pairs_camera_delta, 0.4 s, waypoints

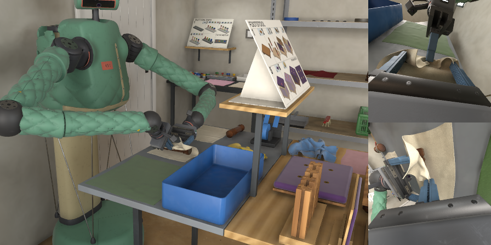R -63 104 1555, 33 51 79, -36 85 -39, 2. L -47 87 1577, -48 48 -73, -87 -16 47, 110. Base. Camera 1385, 2 -96 -28

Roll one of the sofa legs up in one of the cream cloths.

R: position x=+0 y=+0 z=+1 rotation rx=+0.0 ry=+0.0 rz=-0.1 grip=+20 | L: position x=+0 y=+0 z=+0 | base forward=+0 left=+0 turn_left=+0.0
